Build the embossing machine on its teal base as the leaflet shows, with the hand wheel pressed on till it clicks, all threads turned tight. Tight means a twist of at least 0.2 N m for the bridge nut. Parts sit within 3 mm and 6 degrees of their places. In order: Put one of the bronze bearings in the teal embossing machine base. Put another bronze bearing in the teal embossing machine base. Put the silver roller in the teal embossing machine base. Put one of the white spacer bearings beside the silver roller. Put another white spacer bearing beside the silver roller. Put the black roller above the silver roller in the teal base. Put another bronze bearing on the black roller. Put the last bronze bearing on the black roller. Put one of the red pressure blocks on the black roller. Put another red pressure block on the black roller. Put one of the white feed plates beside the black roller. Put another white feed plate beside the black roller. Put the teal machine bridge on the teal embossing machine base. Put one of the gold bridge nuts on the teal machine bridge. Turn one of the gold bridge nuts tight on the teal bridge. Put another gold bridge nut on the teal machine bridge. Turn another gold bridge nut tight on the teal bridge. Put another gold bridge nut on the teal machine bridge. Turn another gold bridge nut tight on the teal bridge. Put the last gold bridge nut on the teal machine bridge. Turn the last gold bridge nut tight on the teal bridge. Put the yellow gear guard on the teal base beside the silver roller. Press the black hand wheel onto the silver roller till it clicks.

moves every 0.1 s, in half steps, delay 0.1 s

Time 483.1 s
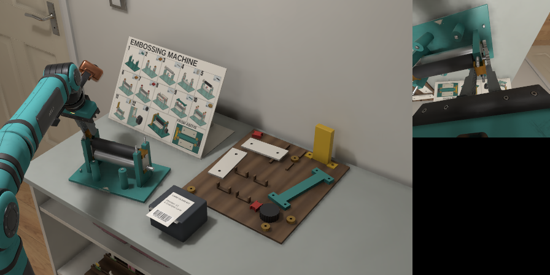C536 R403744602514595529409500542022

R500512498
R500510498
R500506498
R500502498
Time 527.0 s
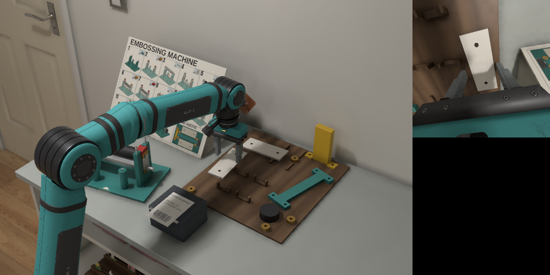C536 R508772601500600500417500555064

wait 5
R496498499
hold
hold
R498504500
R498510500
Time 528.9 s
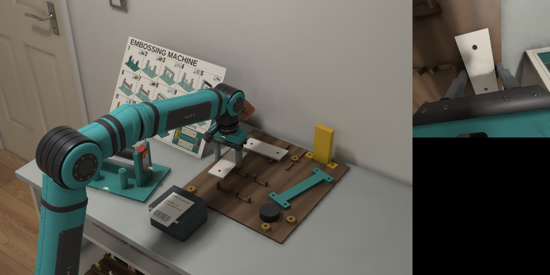C536 R508777602500600500417500555064

R498498498500500500460
R498496500500500500490
R496494499500500500490
R496484499500500500490
R496468499
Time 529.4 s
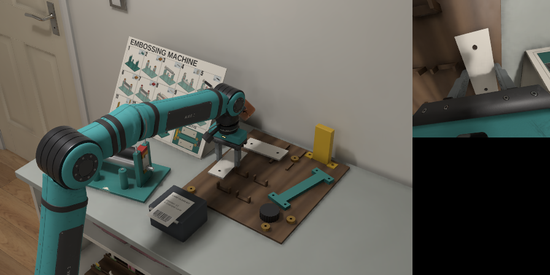C536 R508777602500600500417500555055

R498438500
R498408500
R498380500
R498362500
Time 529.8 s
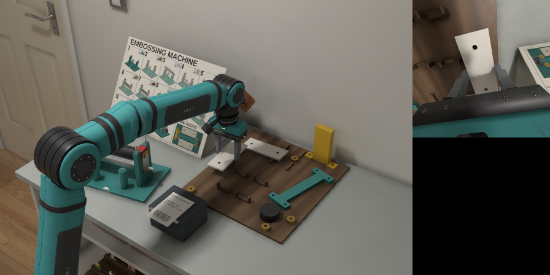C536 R508765602500600500416500555055

R498356498
R495360497500502500500
R479384493502516502500
R461414489503530503500
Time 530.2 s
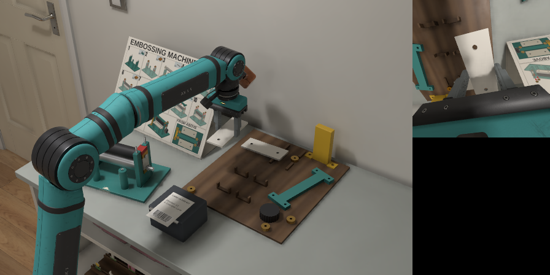C536 R507743601500600501418500557055

R440444483503540505500
R427462478505546505500
R419474476505548505500
R415478475507550506500
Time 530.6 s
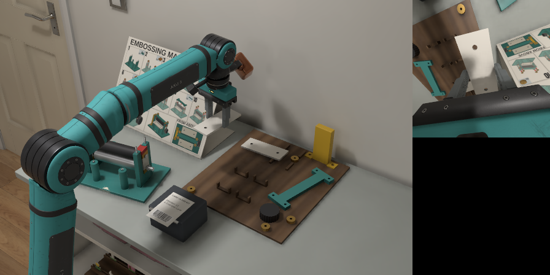C536 R499736599498600503431496573055

R415484475507550506500
R413488475507550504500
R413490475507548504500
R415492475507548504500
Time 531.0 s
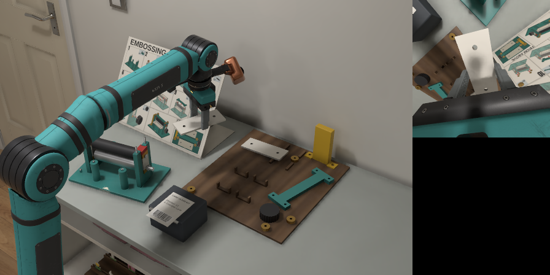C536 R483733595497600508458491590055

R415492475507550504500
R415494477508550502500
R415496477508550502500
R415496475508548500500
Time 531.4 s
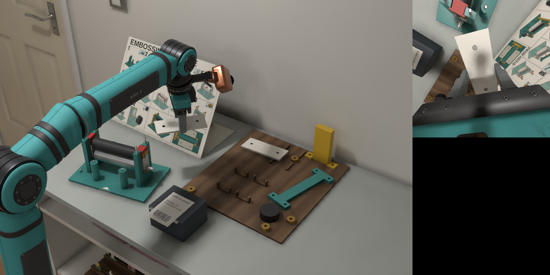C536 R470733591499599513485487598055

R417498475508548500500
R417500475508550500500
R417502475508550500500
R418502474508550500500
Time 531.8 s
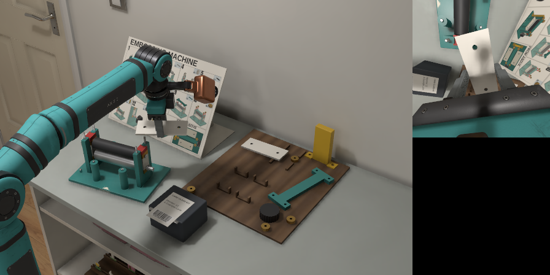C536 R457733587503598518513482597055

R416502473508548500500
R410504472507546497500
R394510468504534499500
R379518465
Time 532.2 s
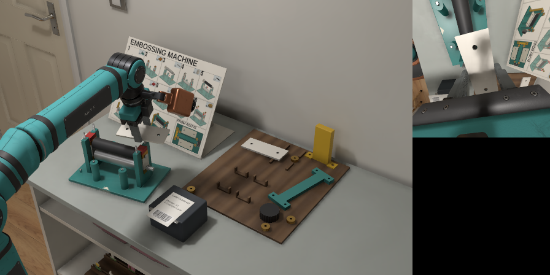C536 R442734583509598520538478590055

R369526463
R371534463
R395546473
R425558485
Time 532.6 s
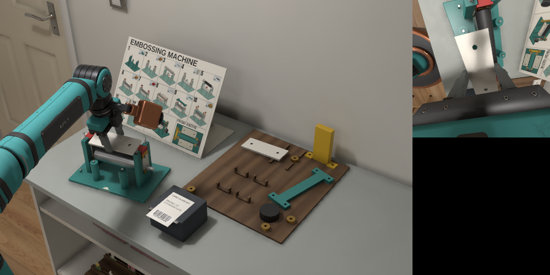C536 R422740578510597520541477588055

R461574500
R486582509
R499574512
R504556509
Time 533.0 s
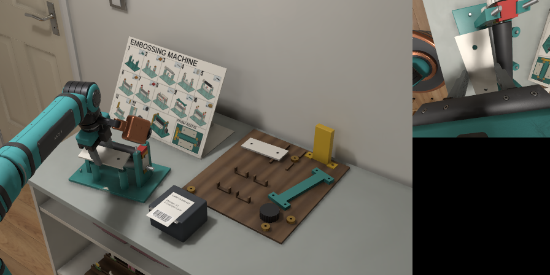C536 R417752579509598520540478589055

R503532505
hold
hold
hold
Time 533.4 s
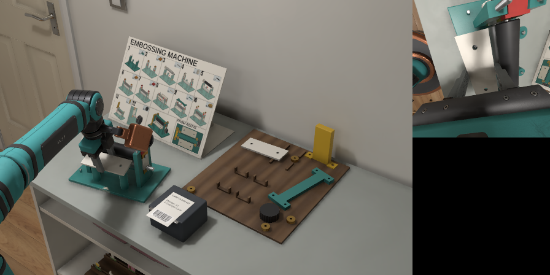C536 R418757579509598520540478589055

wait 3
R500498498
hold
hold
R500502498
R500504498
R500508500
R500508500
